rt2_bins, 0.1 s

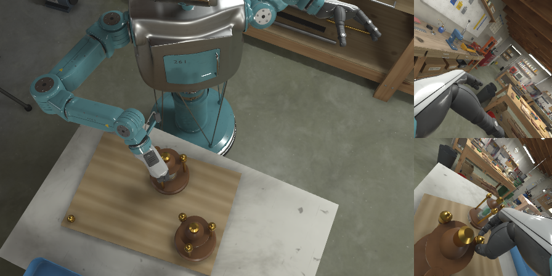R 553 -161 166, 0 0 -100, 91 41 0, 8, tips 9 30 124, 17 61 125, 7 45 63. L 382 423 500, 96 22 -15, 25 -94 23, 96, tips 15 12 123, 21 -106 124, 4 -106 125. Camera 1025 -99 1437, -41 7 -91, 16 99 0

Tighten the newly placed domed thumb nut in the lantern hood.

0 128 128 128 128 128 117 255 128 128 128 128 128 128 128 128 128 128 128 128 128 128 128 0 128 128 128 128 128 128 128 128 128
